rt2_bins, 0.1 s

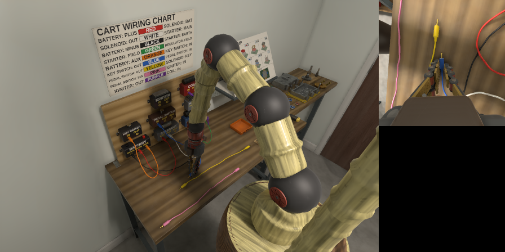R 479 -138 902, -10 18 -98, 99 6 -9, 11. Camera 45 434 1833, 47 -59 -65, -78 -63 1

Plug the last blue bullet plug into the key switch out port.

0 129 128 132 128 128 128 254
